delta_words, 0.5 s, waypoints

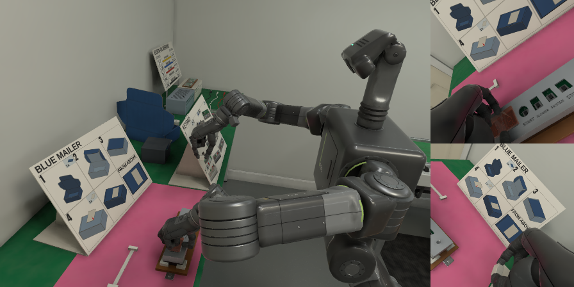R -5 526 972, 0 100 0, -100 0 -8, 5, tips 15 32 124, 16 59 126, 6 45 63, -10 43 56, -22 42 51. L -58 687 690, -1 100 0, 99 1 -13, 16, tips 17 -26 106, 18 -68 107, 6 -45 62, -10 -43 56, -22 -41 51. Base. Camera 726, 4 44 90, 100 -8 0

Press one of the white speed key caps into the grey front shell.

R right 0 cw 1 close 5t502517494i503483493m500499501r500499500l501499501 L left 1 down 1 tipaway 0 open 3t500502500i500497500m500500500r500500500l501501500 B500500500
